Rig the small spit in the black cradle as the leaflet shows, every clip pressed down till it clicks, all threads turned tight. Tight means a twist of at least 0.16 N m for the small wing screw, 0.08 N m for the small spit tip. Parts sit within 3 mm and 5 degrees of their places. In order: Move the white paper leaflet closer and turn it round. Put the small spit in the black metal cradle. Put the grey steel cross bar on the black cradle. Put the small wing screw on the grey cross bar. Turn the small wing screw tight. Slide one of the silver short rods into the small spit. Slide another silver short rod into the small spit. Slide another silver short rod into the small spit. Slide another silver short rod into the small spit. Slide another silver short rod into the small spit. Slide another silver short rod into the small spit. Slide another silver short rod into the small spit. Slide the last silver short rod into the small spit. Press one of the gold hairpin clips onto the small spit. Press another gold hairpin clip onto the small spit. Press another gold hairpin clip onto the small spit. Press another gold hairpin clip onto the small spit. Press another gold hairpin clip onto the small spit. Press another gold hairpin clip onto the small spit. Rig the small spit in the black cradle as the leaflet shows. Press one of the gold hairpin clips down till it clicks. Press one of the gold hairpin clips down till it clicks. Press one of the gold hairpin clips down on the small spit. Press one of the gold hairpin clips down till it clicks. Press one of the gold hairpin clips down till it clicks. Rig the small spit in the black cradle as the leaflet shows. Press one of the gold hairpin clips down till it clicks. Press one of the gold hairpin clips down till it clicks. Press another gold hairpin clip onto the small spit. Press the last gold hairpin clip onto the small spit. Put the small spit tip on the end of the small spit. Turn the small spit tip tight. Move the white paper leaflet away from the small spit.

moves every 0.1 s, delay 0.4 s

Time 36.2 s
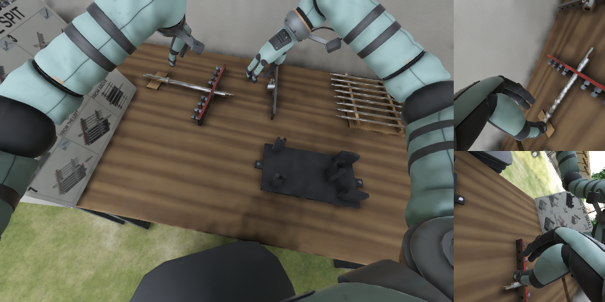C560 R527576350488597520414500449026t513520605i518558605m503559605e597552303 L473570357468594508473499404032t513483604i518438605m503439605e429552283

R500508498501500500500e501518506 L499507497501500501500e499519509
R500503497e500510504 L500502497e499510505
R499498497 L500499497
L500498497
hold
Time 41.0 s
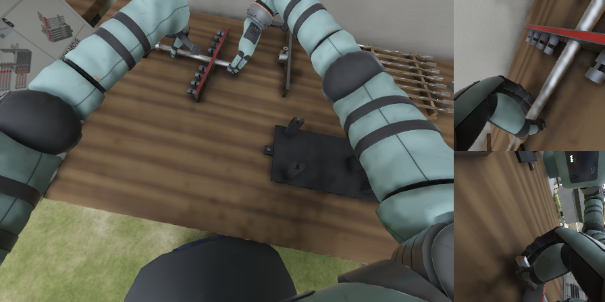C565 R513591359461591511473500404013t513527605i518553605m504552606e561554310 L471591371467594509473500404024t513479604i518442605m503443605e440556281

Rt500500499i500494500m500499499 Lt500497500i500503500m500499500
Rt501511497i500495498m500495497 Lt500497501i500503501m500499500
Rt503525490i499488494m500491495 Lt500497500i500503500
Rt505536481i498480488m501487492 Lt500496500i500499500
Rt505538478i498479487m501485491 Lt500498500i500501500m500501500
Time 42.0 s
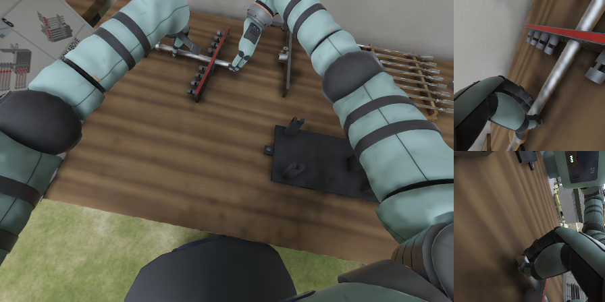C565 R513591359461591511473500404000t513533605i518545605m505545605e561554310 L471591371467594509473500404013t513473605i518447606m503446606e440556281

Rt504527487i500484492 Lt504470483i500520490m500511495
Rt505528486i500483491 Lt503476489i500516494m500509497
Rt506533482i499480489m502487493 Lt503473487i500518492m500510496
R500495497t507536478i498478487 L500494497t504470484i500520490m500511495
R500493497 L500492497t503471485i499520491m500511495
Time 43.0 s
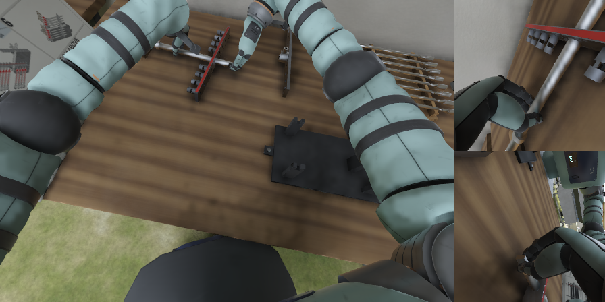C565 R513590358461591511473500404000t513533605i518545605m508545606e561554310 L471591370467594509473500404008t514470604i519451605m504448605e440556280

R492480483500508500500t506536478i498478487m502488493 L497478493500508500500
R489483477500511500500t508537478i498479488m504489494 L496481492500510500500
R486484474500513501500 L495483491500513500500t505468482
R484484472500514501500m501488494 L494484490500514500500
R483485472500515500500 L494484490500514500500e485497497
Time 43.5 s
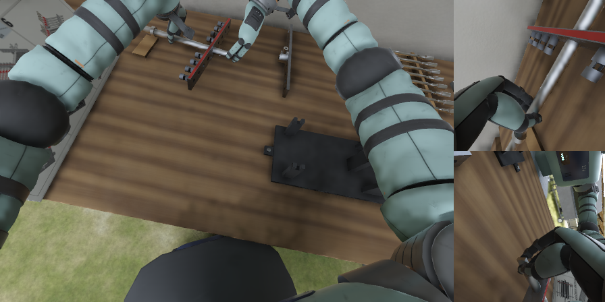C565 R511580355462592514467500406000t511532605i518545605m501544605e567552310 L470581370468594511466500406008t513470604i518451605m503448605e438553281

R483485472499515500500 L495485490500514500500e487497498
R483485472499514501500m497487493 L496484490500514499500e490498498
R482485473500514501500 L496484490500514499500e491498498
R481485473500514500500 L496484490500514500500e493497498
R481485474500515500500m502489494 L497484489500514500500e494497498
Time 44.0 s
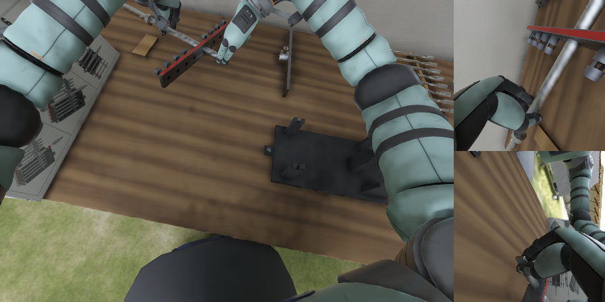C565 R503573342467592523444501417000t514532605i518544605m508545605e578556307 L467574366471594519444500417007t514470604i519451605m503448605e429552279

R481485475500515501500 L498484488500515500500
R480485476500514501500 L498484487500515500500
R479485476500514500500 L498484487500514500500
R479485477500515500500 L499484487500513500500
R480486479500514501500 L499485487500513499500
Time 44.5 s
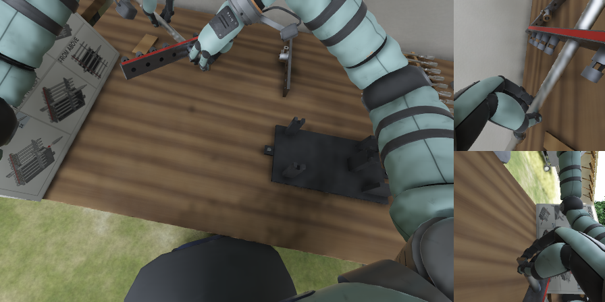C565 R494566328475591531423501436000t511532605i518544605m501544605e582556306 L466567362478594527423500436007t513469604i519451605m503448605e423551278

R484487482500512501500 L499486488500512499500
R487489486500509500500 L500488490500509500500
R491492491500506500500 L501491493500506500500
R495494494500504500500 L500493495499503500500
L500494496
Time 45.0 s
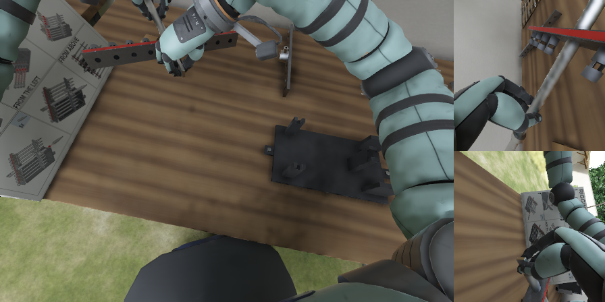C565 R483560317483591537409500459000t512532605i518544605m501544605e577549308 L465561357486594532409501459007t513469604i519451605m503448605e420550277

L500495496500500500500
L501496497
hold
R500496498 L500495497
R501490498e502489498 L500488496e503490499
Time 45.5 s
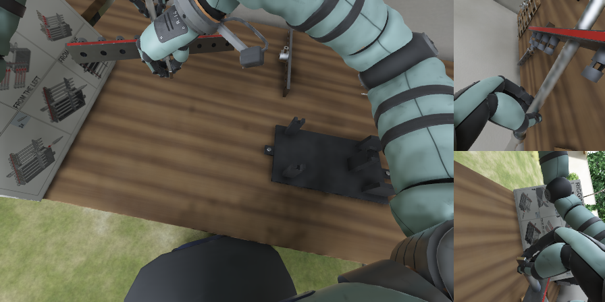C565 R480558313487592538406500467000t512532605i518544605m501544605e573545310 L465559355489594532406500467007t513469604i519451605m503448605e419549277

R501482497501500500500e505475493 L501478496501500501500e506479496
R501474496e505467490 L501470495e509471494
R501470495501501500500e503466490 L501468494501500500500e511469494
R501473497501501500500e502471490 L501472496e512471494
R500477500e502475491 L500477498e513472494
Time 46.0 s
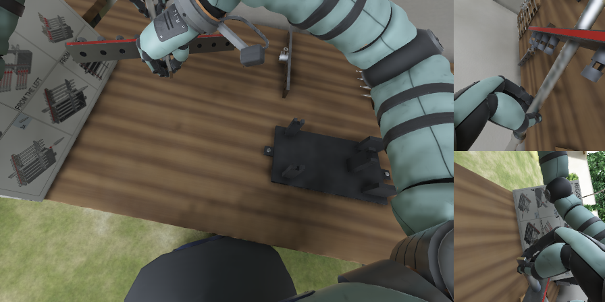C564 R480558314487592538406500467000t512532605i518544605m501544605e574545310 L465558356489594532406500467007t513469604i519451605m503448604e419549277

R500479501e501477491 L499479499e513473494
R500479500e501477491 L500479499e514473495
R500480499e500477492 L500479498e515474495
R500483498500500500500e500480492 L501483497i498522488e516476495
R500490499499500500500e500487494 L500491497499499500500e514483496
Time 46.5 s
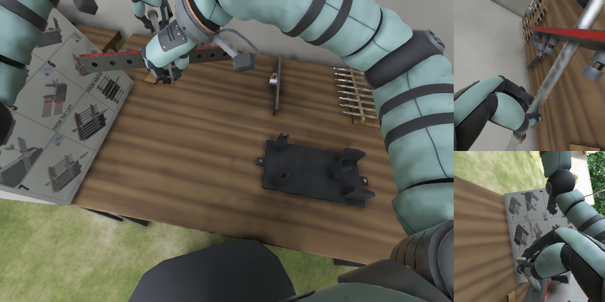C560 R477560322486591539406500466000t512532605i518544605m501544605e573543314 L462560364488594533406500466007t513469604i519451605m503448604e421550282

L500497498e510494499
R500499500 L500499499e506500501
L500497499500500500500e503499501
Le503496501
hold
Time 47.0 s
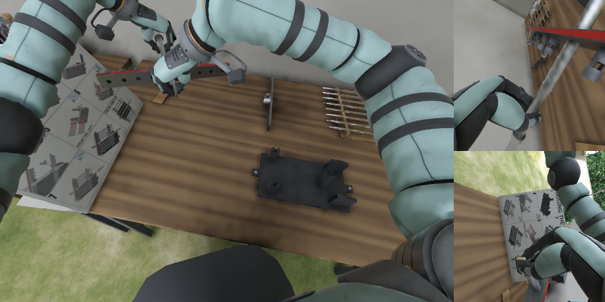C557 R475567330486591538406500465000t512532605i518544605m501544605e572544317 L460567371488594532406500466007t513469604i517452605m503449604e425551286

B500500498
B499502493
B499504485
B499506476
B498507468
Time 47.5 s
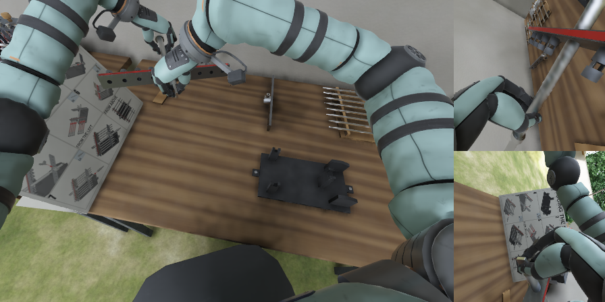C557 R475567329486592538406500466000t512532605i518544605m501544605e572544316 L460567371488594532406500466007t513469604i517452605m503449604e426551285

Rt507537477i498478488 B497509460
B497511452
B497513446
B497514440
B496515434
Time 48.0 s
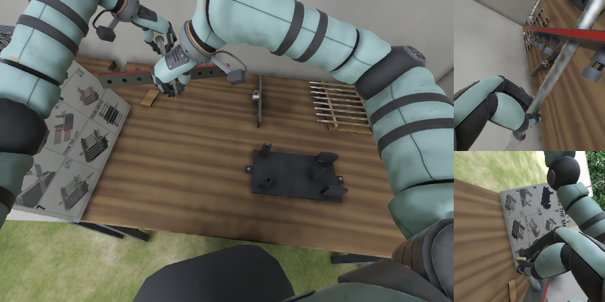C557 R475567329486592538406500466000t512532605i518544605m501544605e571544317 L460568371489594532406500466007t513469604i517452605m503449604e425551284

B496516430
B496517427
L500495496 B496518424
B496519421
B496519420
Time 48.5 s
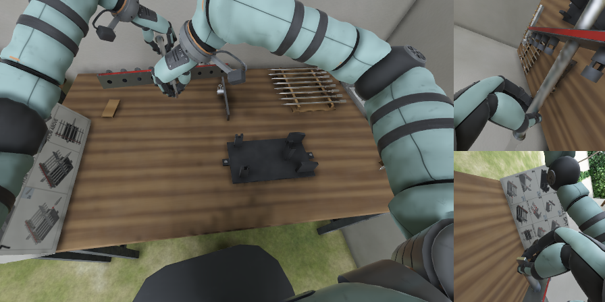C557 R475567329486592538406500466000t512532605i518544605m501544605e570544318 L460568371489594532406500466007t513469604i517452605m503449604e425551283

B496518420
B496518421
B496518423
B496517426
B496516429
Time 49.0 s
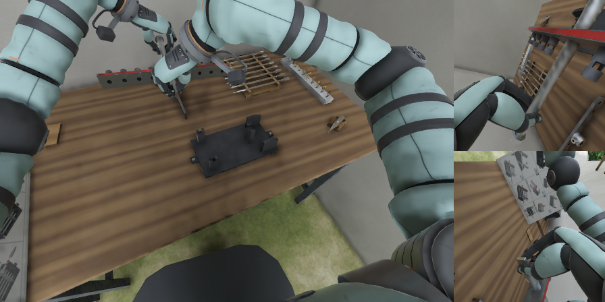C557 R475567330486592538406500466000t512532605i518544605m501544605e569544319 L460567371488594532406500466007t513469604i517452605m503449604e424551283

B496516434
B497515440
Lt503468482m501511496 B497513445
Ri498478487 B497511451
B498509458
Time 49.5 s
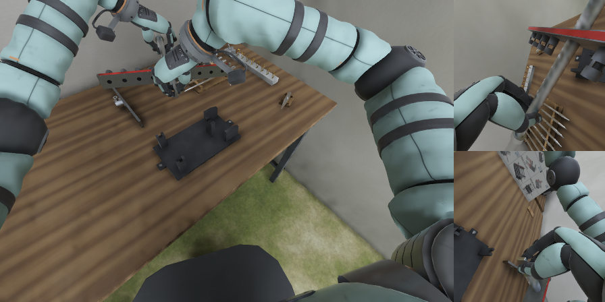C557 R475567330486592538406500466000t512532605i518544605m501544605e570544318 L460567371488594532406500466007t513469604i517452605m503449604e425551283

B498508467
B498506475
B499504483
B500502491
hold
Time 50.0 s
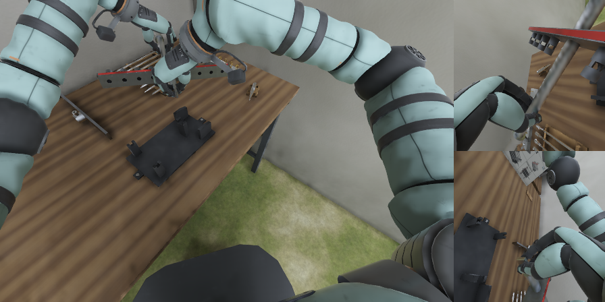C557 R475567330486591538406500466000t512532605i518544605m501544605e571544317 L460567371488594532406500466007t513469604i517452605m503449605e425551284

hold
hold
hold
hold
Le499494500
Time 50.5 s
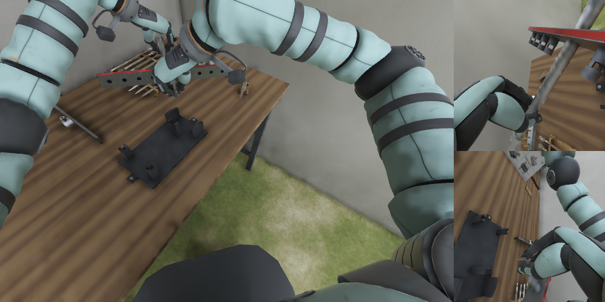C557 R475567330486592538406500466000t512532605i518544605m501544605e572544316 L460567371488594532406500466007t513469604i517452605m503449605e426551285

Le494488499
Le493483499
Le493480498
L500495496m502512495e494480498
Le496480498
Rt506538477i499477486m503489495 Le499480499
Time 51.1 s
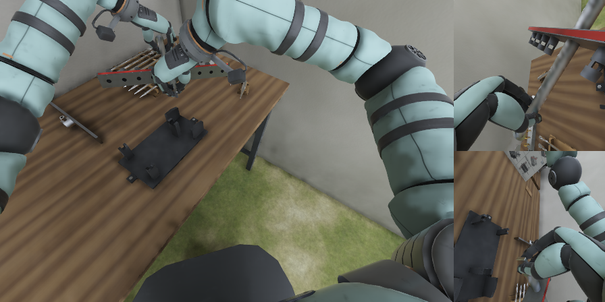C557 R475567329486592538406500466000t512532605i518544605m501544605e572544316 L460567371488594532406500466007t513469604i517452605m503448605e424549285

Le501482499
hold
Rm500491496 Lt504478488i499520490
Lm499506497
hold
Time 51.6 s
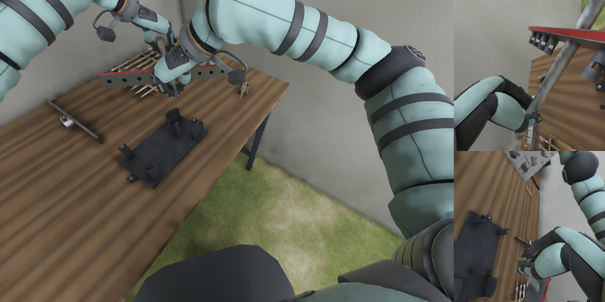C557 R475567330486591538406500466000t512532605i517544605m502544605e572544316 L460568371488594532406500466005t512468603i517452604m505449605e419539283

Lt505477487i499521489m499507497
Re499498500 Lt505476486
Rm501489494e502487499 Li499521488m500507496
Re504477498 Lt506473484
Re502476498 Lm501507496
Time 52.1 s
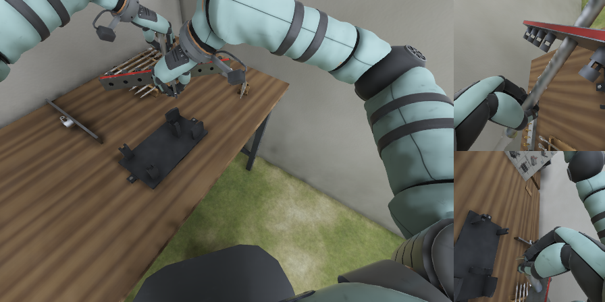C557 R475567330486591538406500466000t512533605i517545605m504545606e572544316 L460567371488594532406500465000t512461601i518456603m504455603e419536283

Rm498491496e501482498 Le504499501
hold
hold
Rt507536477m499489494
hold
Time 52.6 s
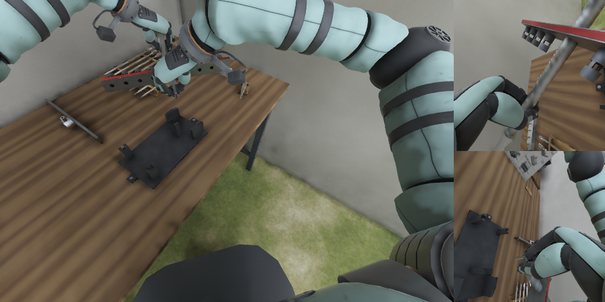C557 R475567329486591538406500466000t512533605i517545605m507545606e574535315 L460567371488594532406500465000t512461601i517456604m503456603e418536283

hold
R499498497m502488493 L500496496500501500500
R497499494500502500500 L500498495500503500500i499521489m500508496
R493501491500505500500 L500500492501505500500
R489504487500507500500m497490496 L499502489501507500500
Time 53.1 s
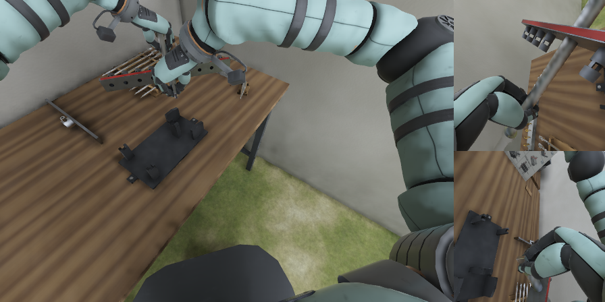C557 R475567330486591538406500466000t512534604i517545605m502546606e574533315 L460568371488594532406500465000t512461602i517456604m504456603e419536283

R485507483500509500500 L499506486500510500500i499522487m501508495
R480509480500512500500 L499509484500512500500
R478511479500514500500t506535478m498488494 L499510482500514499500
R477511479500515500500 L499510481500515500500i499521488
R477511479500515500500 L500511480500515500500t506473484
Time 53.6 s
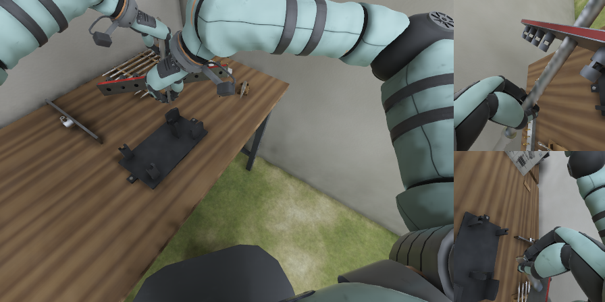C557 R471570326490592539403500474000t513534604i517546605m507546607e571533315 L460570368491594533403500474000t512461601i517456604m502457603e416538282

R478512480500515500500t507535478m501487492 L500510479500515500500e494510497
R478512481501514500500 L500510479500515500500e494509497
R478511481500514500500 L500511479500515500500t506474483m503508495e495511497
R478511482500515501500m496489494 L500511478500515500500e495512497
R478511482500515501500 L500510478500514500500m502506497e496511497
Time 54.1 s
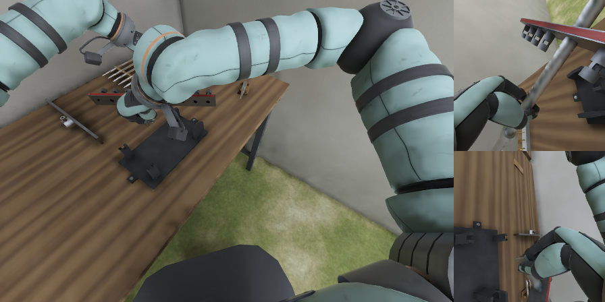C557 R459578316501592540400500501000t512534604i517546605m503546607e555530317 L460578360501594534400500501000t511460601i517457604m502458602e411545280

R479512483500515500500 L500511477500514500500i499521488e496511497
R479511484500514500500m501487493 L499511476500515500500m498506497e496510497
R480512486500514501500 L499511477499515501500e497510497
R482512487501513501500 L500511478499514500500e497509497
R485513489500511500500 L500512481500511500500
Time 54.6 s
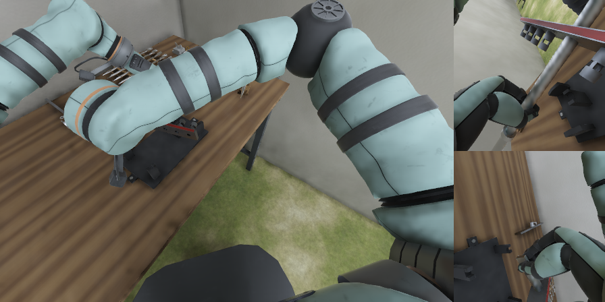C557 R446586307512591539404500529000t512534604i517546605m503546606e533530312 L460586349510594533404500529000t513460602i518456604m506458602e406551277

R489513491500509500500 L500513485500509501500
R493513493500506501500 L501512489499506501500
R497511496500503501500 L502510493499503500500
R500508498 L502507496
R501504498 L501503498
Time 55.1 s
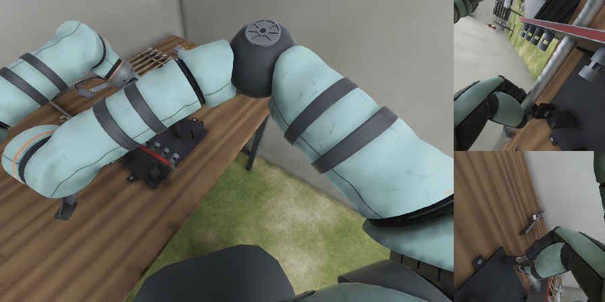C557 R436594300522591535415500552000t513534604i517546605m508546606e514533303 L459595338518594530414500552000t512459601i517456604m503458602e402556274

R502500498 L501499499
R502498498 L501497498m501506496
hold
Rt507535479i499476486m497486493
Li499521489m500506497
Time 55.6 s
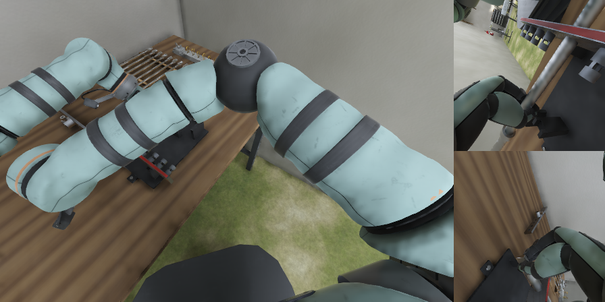C557 R434601299523591534417500556000t513534604i517546605m508546606e509537300 L459601336519594528417500555000t512459601i517456604m503458602e402560273

hold
Rt508535478m503488493 L502496498
R504496501 L503496498i499522488
L503495499
hold
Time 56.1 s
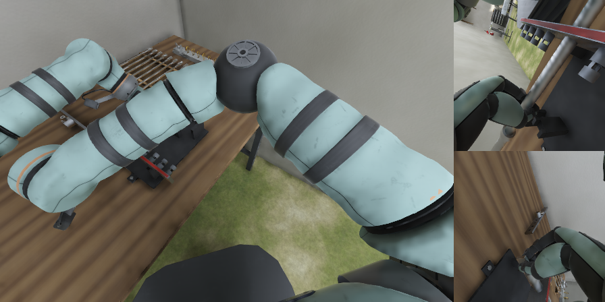C557 R434601299522591534417500555000t512534604i517546605m501546606e510537300 L459601336519594528417500555000t512459601i517455604m505458603e402561273

Rm497487493
hold
hold
L501497498
R502498499500500501500 L501498498500500501500m499507496
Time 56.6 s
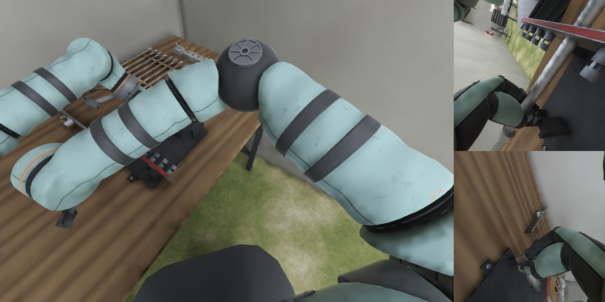C557 R435601300523591534417500555000t514534604i518546605m508546606e510537301 L460601336519594528417500555000t513459601i517455605m505458603e403560273

R502499499499499503500m497486492 L501500499499500503500
R502499499499498504500 L500502500499499504500t504474484
R502500499499498505500 L499504501499498505500
R503500500499499505500t508535478m502489494 L499504500499498505500
R503500500499499504500 L499503499499499504500
L499501499500499503500
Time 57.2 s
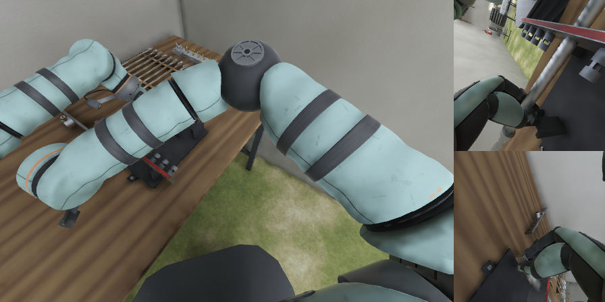C557 R435601300520592533416498555000t513534604i518546605m504546606e511538302 L459602336517595528417499555000t512459601i517455605m504458603e403561274

R502498499500500501500
L501496498
hold
Lt504474483
hold
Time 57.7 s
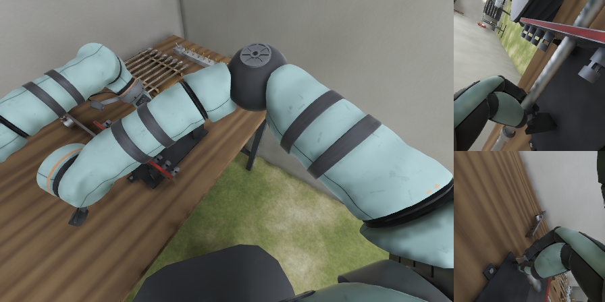C557 R435603300513594532415494552000t513533604i517545605m502546606e514540304 L458606337509596527415493552000t512459601i517455605m504458603e405560274

L501497498499500500500
R501498499 L501498498m500507495
R501499499499500501500 L500500498499500500500
R501501499498500501500 L500502498498500501500
R501502498 L501503498t505475484m502507496
R502502498 L501503498
R502503498 L501503498
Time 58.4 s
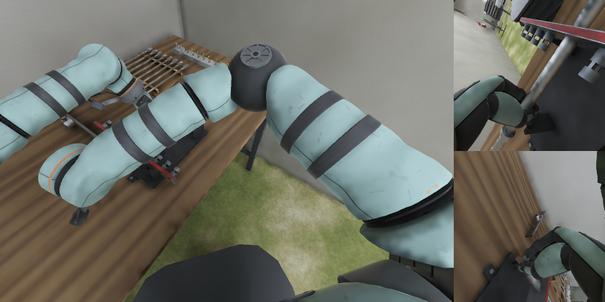C557 R435603300513594532415494553000t513534604i517546605m502546606e514540304 L458607337509596526415494552000t511459601i517455605m503458603e405561275

R502506498 L501504498i499521489m502508496
R501505499 L501503499
R501501500 L501499499
Rt507535479m502488494 L501498498m502508495
hold
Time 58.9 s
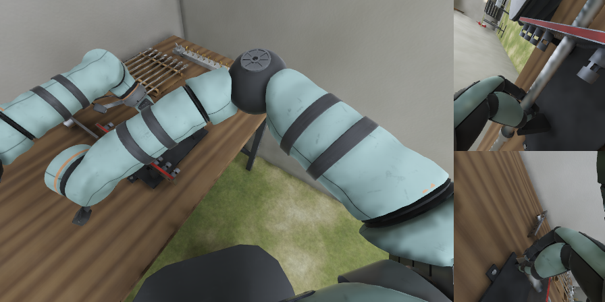C557 R435605300512595530415494553000t513534604i517546605m502546606e514542305 L458610337508597525415494552000t511458601i517456604m502459602e406562275

hold
Lt504474483m499506496
Rt506533480m498487493 Lt503475484i498521489
R501501499t502517493i499488495m498493497 L501500499t501487493i499510495m499503498
Rt500499500i500501500m499500500 Lt501500500i499500500m501500500
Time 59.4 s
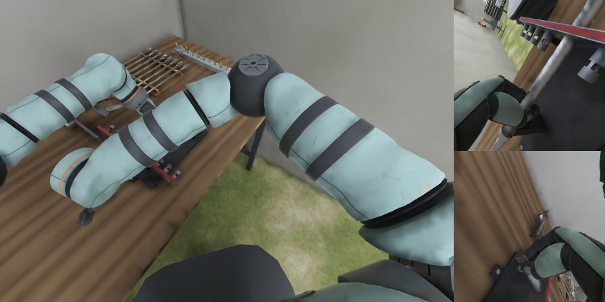C557 R435607300512595530415494553000t513534604i517546605m505546606e514543305 L458612337508597525415494552000t513459601i518456605m506458603e406563275

Rm500501500 Lt500501500i500499500m501499500
Rt501499500i500502500m501502500 Lt500502500i500499500m501498500
Rt501499500i500502500m501502500 Lt499502500i500499499m501497500
Rt501498500i500503500m501503500 Lt499505501i500497500m501496501
Rt500491499i500510499m500509499 Lt499514503i500491500m500489502
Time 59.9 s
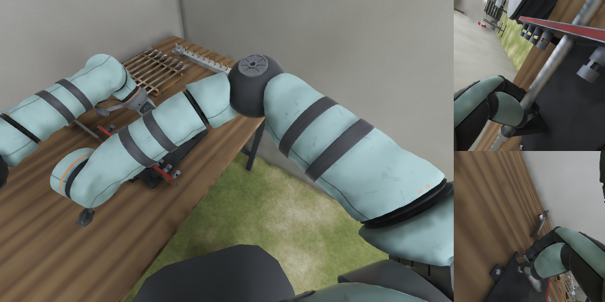C557 R435607301512594531415494553001t513532605i517546605m505546606e514544305 L458613338508597525415494552000t513459601i518454605m506458603e406564276

Rt500488499i500510500m499510499 Lt498521503i500486500m499483502
Rt499491500 Lt499521502i500486500m499487501
Rm498504500 L501498499m497489500
Rm498501500 Lt500508500
Lm498496500
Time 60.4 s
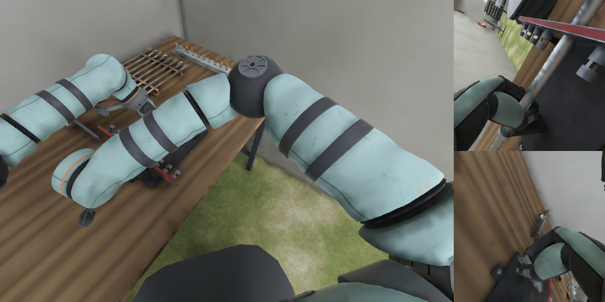C557 R435608300512595530415494553009t514529605i517551605m506551606e514544305 L458613337508597524415494552000t514464602i518450605m507452604e407564275

hold
hold
R501496499 L501496499
R501493499 L501494499
R502487498 L501490499
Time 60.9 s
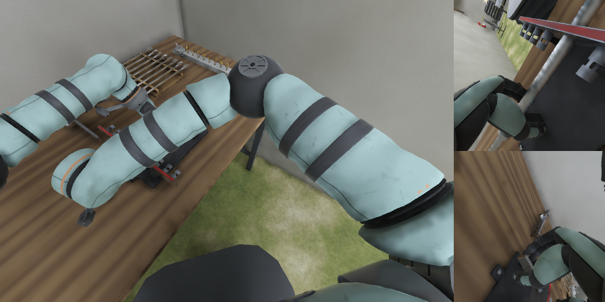C557 R435608300512595530415494553026t513520605i517559605m504559605e514544305 L458613337508597524415494552036t513485604i518436605m504436605e407564275

R504481497 L501485499
R508474492 L501480499
R512469484 L500476500500499500500
R518467477 L496475504500495499500t500495500i499505500m500504500e497485501
R522466471e506468498 L491476508501490499500
